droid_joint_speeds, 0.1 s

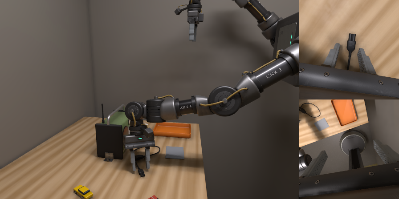R joints 137 -2 -117 75 -77 52 162, 523 -39 501, 0 0 -100, 0 -100 0, 110. L joints 49 10 -10 36 -1 -94 122, 649 386 22, -15 23 -96, 84 54 0, 42. Torso joints 813. Camera 410 1029 444, 29 -93 -23, -95 -30 0

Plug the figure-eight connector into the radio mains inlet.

[0.00, 0.00, 0.00, 0.00, 0.00, 0.00, 0.00, 0.00, 0.00, 0.00, 0.00, -0.03, 0.01, 0.04, -0.01, 0.61, 0.000]
